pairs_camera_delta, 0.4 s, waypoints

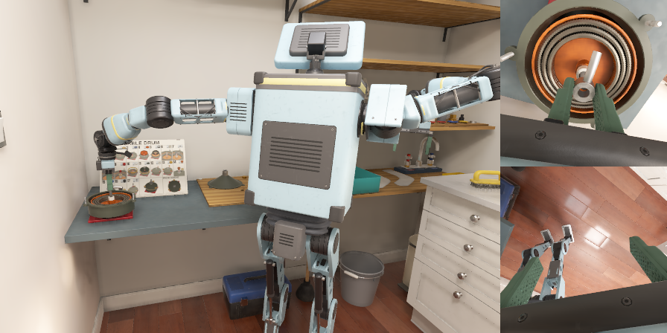R 669 -70 1297, -3 97 25, 90 13 -41, 110. L -598 85 1328, -3 97 25, 41 24 -88, 25. Base. Camera 1359, 3 -97 -25

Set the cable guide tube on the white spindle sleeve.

R: position x=+0 y=+0 z=+0 | L: position x=+0 y=+9 z=+2 rotation rx=-0.1 ry=+0.1 rz=+0.1 grip=-13 | base forward=+0 left=+0 turn_left=+0.0
